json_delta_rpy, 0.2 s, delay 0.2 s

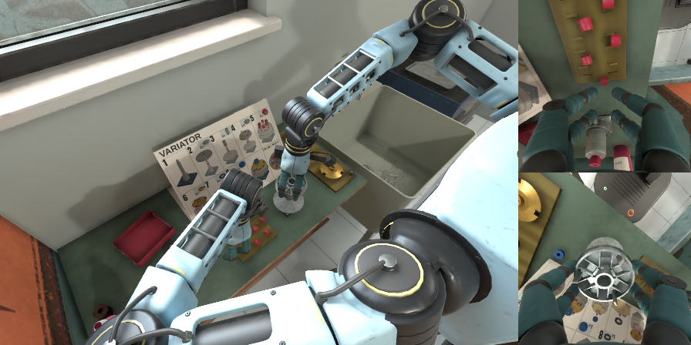R 381 65 121, 0 0 -100, -62 78 0, 70, tips 19 -43 131, 19 42 131, -19 42 131, -19 -43 131. L 353 288 56, 2 21 -98, -100 7 0, 18, tips 19 17 131, 19 -17 131, -19 -17 131, -19 17 131. Base. Camera 99 391 684, 50 -38 -78, -59 -80 1

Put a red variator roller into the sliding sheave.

{"right": {"position": {"x": 0.7, "y": -0.3, "z": -7.7}, "grip": 0.49}}
